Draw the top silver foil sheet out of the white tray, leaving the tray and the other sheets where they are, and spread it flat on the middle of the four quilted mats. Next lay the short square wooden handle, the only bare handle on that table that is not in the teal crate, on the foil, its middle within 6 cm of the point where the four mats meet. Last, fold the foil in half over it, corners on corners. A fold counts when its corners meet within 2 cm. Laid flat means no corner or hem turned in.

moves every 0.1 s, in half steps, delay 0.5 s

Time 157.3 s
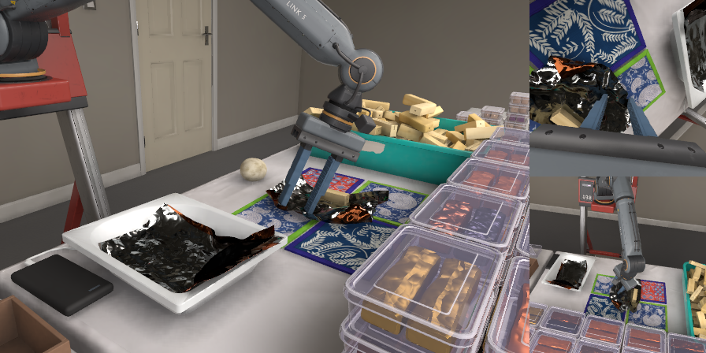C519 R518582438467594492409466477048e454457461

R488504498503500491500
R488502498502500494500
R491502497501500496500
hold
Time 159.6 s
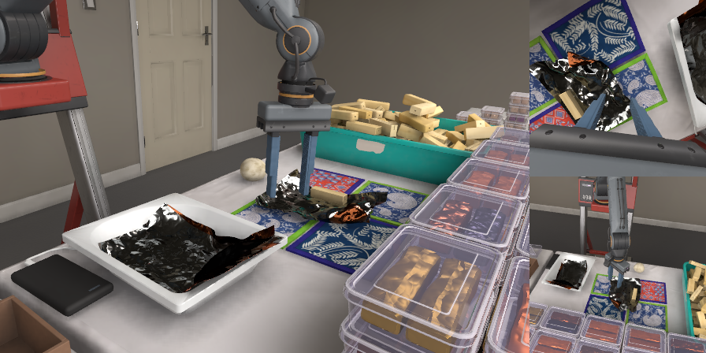C519 R514574436499600496408497461057e437434460

R517492500495466502500
R519492500493464502492
R518492502493464502500
R517492500495466502492
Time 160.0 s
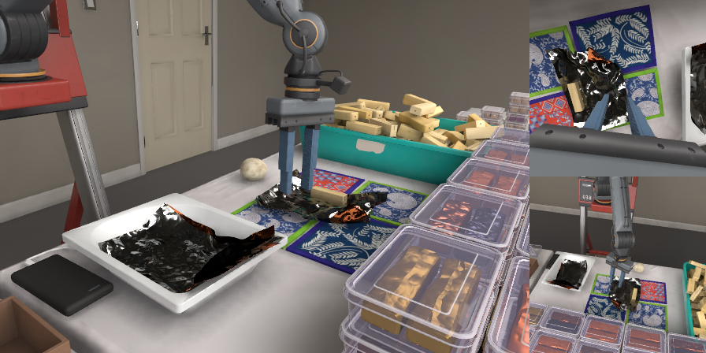C519 R518572436501600492422496438041e437434462

R517494500494466504500
R519494500494466504492
R518494502493466502500
R516496501493466502491
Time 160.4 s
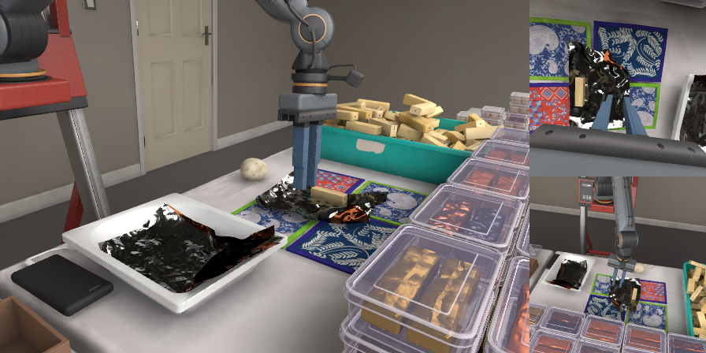C519 R523570437503599488441492419025e438435463

R518496502494466504500
R519496500494466506500
R516498501492468506500
R516498501492468506500
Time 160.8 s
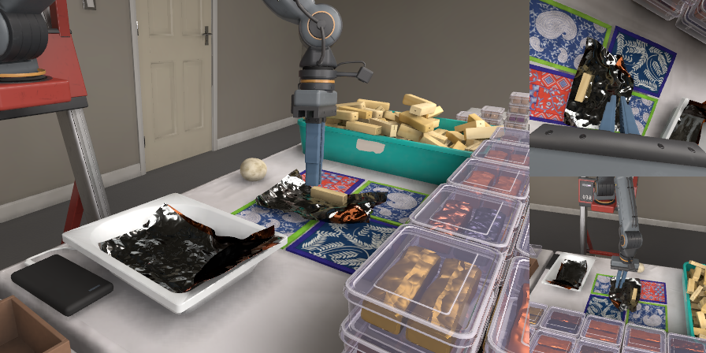C519 R526568437504599484465486407009e440436465

R518498502494466506500
R516498501494466506500
R514498503494474504500
R510498501497482503500
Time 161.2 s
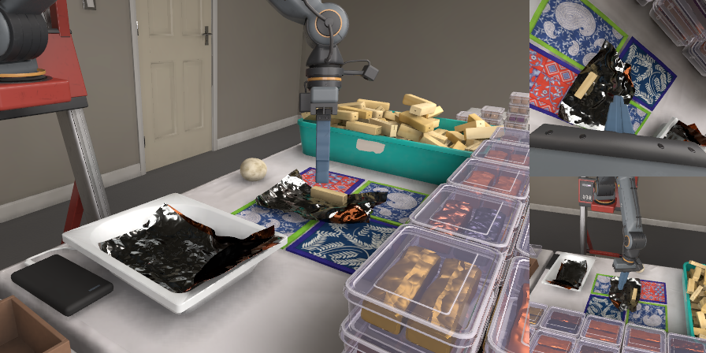C519 R530567437505598480491481402000e441437466

R504500499497490501500
hold
hold
hold
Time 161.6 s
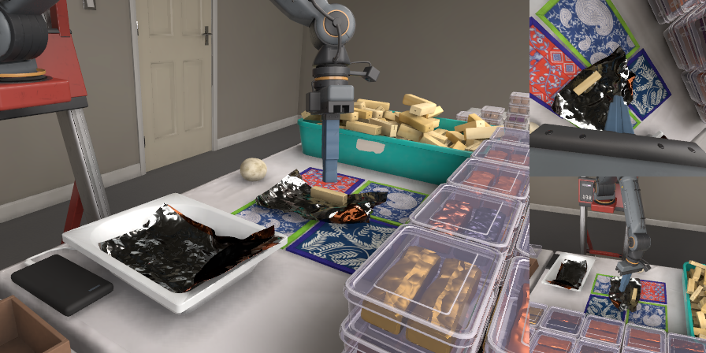C519 R534567437506597476518475405000e443439468

R504522495
R508544490503500499500
R509558486
R510558484
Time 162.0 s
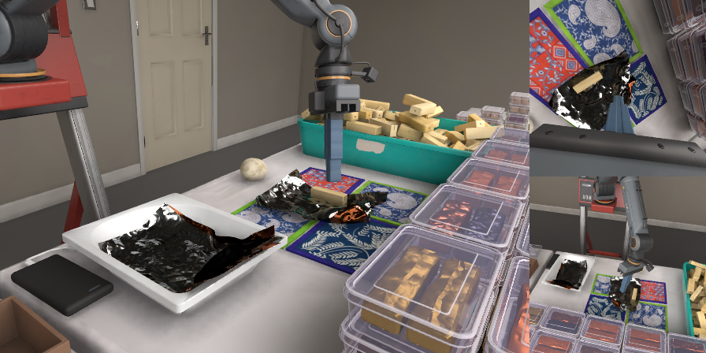C519 R536567438507596474526474407000e443440468

R506548487
R503528492
R501512498
hold
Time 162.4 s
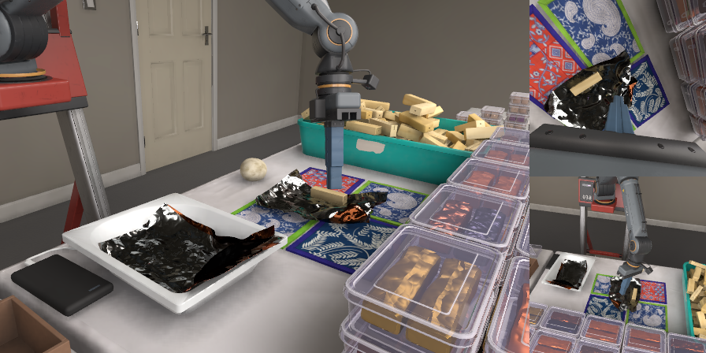C519 R536572437507597475526474407000e445442467

hold
R500500500
hold
R500502500
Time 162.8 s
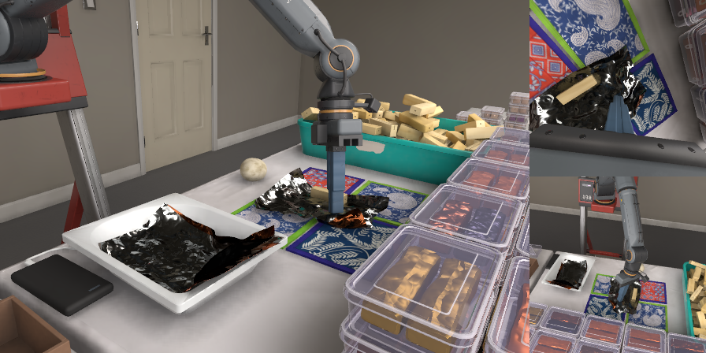C519 R538582434507597476526475407000e450449465

hold
R501504498
R501508498
R500510500
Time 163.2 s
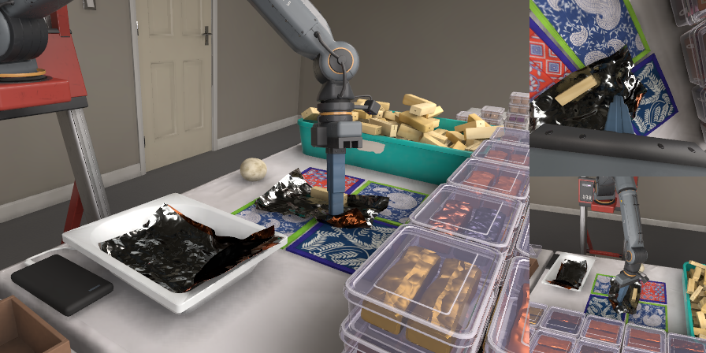C519 R538582434507597476526474407000e450449465

R500508500499500502500
R500500500500500500500
hold
hold
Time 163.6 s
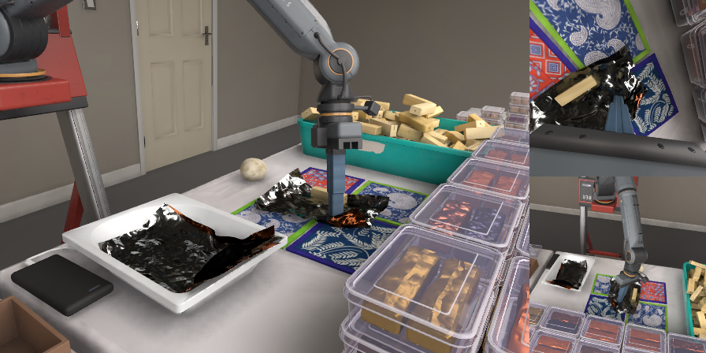C519 R538583434507597476526474407000e450449465

hold
hold
hold
R500500500499500502510
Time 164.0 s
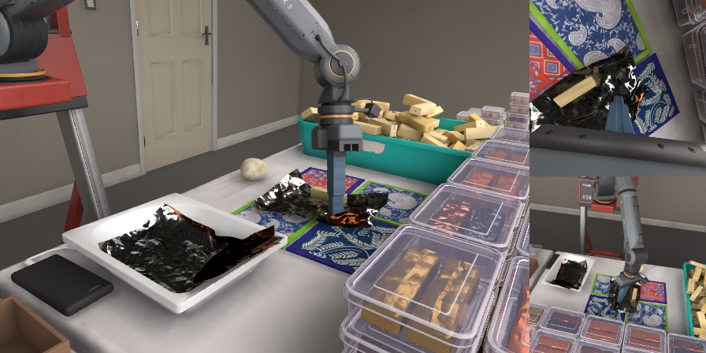C519 R538583434507597475526474407000e450450465

hold
hold
hold
hold
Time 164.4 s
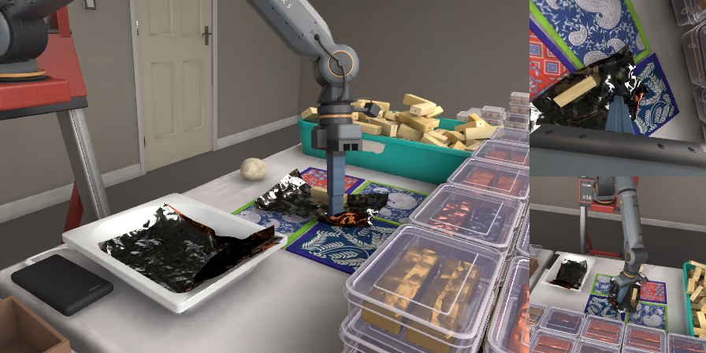C519 R538584434507597476526474407000e450450465

hold
R498502499498498499512
R499500496492498499500
R501502492488500498513
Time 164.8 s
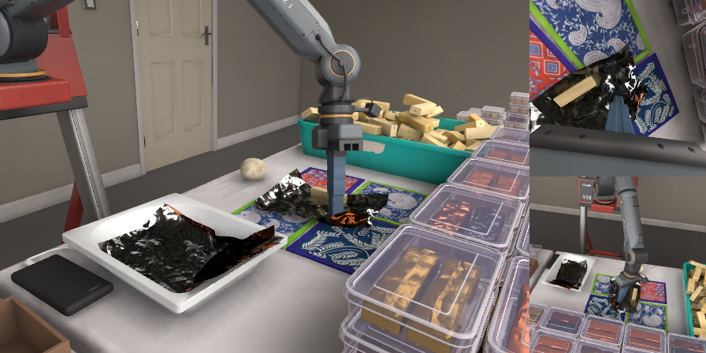C519 R538583434507597475526474407001e450450465

R502500488491500497500
R502502488496500499512
R503502484
R502504488503500503512
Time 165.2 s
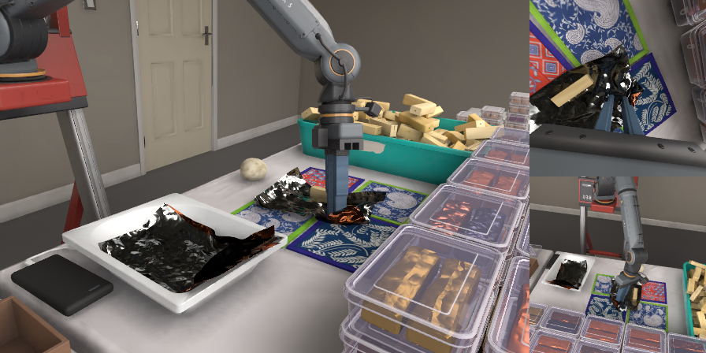C519 R538583433507596475526474407021e450450465

R503504484511500504500
R503508486517500506512
R503508484520500505500
R504510489520500505512
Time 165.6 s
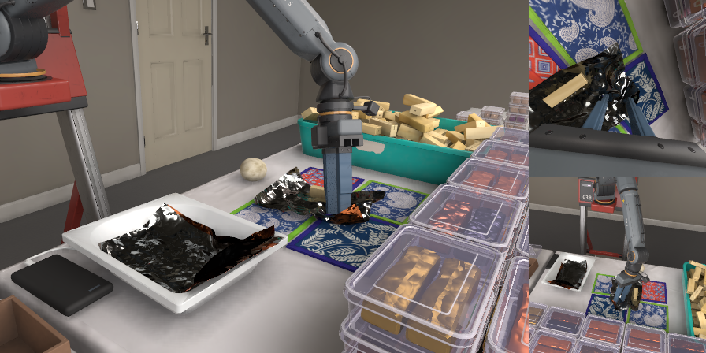C519 R539582431509595469526468409046e450449466

R503508484518500504500
R505508487515500505512
R505504485514500503500
R504504489510500501500
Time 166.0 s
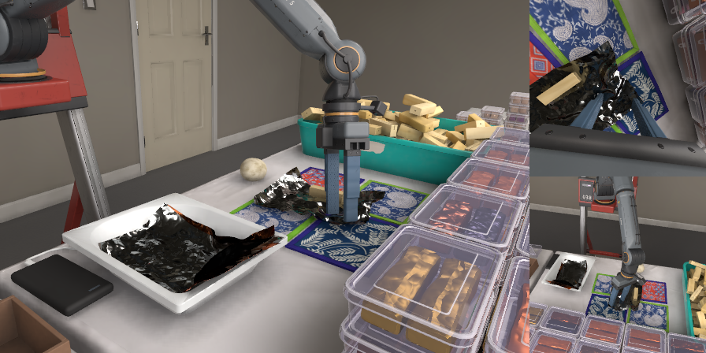C519 R539582428506597477527476407070e451451462

R503502484506500502500
R504502489
hold
hold
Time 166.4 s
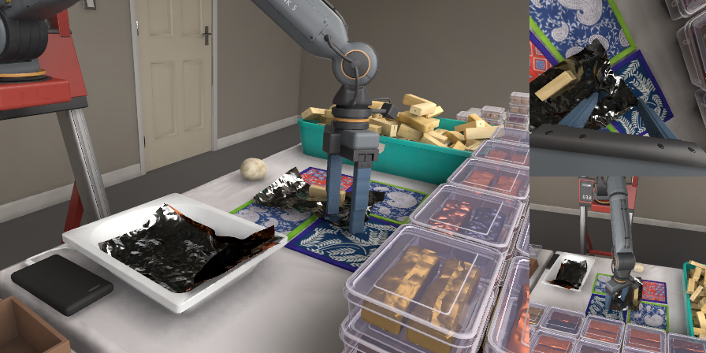C519 R540583426502600490527490404094e452456456

hold
hold
hold
R500486500
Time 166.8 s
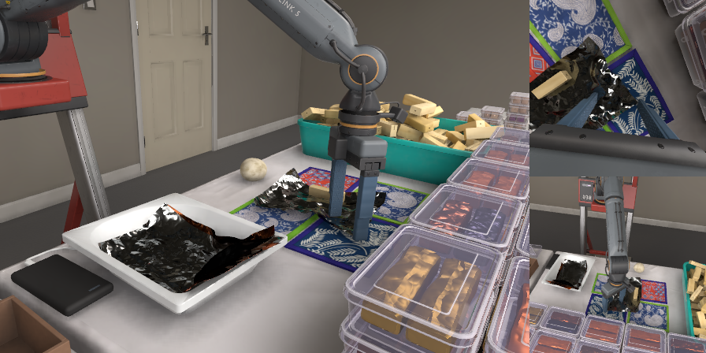C519 R541584423500600496528496404094e453460453

R499470502500500500490
R492456510503502499491
R483452524505506498461
R468456548508514496500
R454468573511520498460
R444474582513522500460
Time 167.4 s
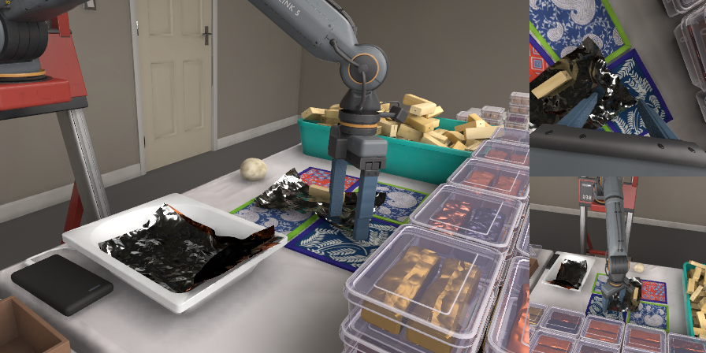C519 R541582423500600496528496404094e452459453

R442478581514522503460
R441482583513522505460
R442488581513522505460
R454494566511518504460
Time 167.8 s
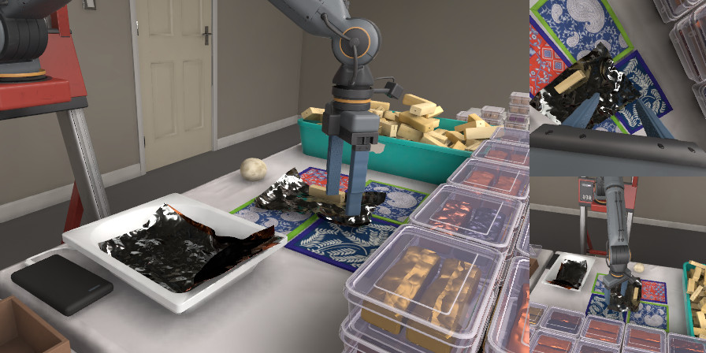C519 R537573429502600499522498402085e447449455

R467496546509512505474
R483498526505506504500
R494500506
hold
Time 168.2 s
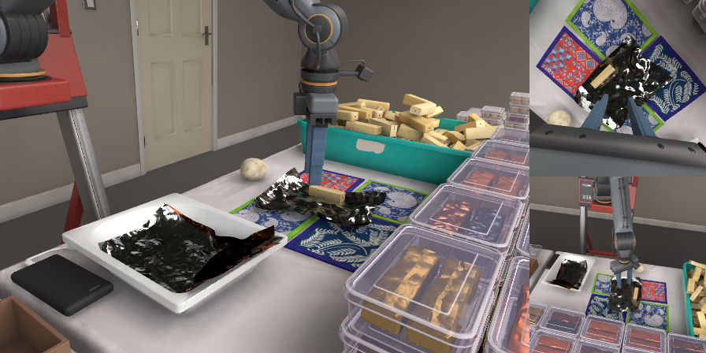C519 R524568447502600508505508400045e439436462

hold
hold
hold
R502510501502494501500
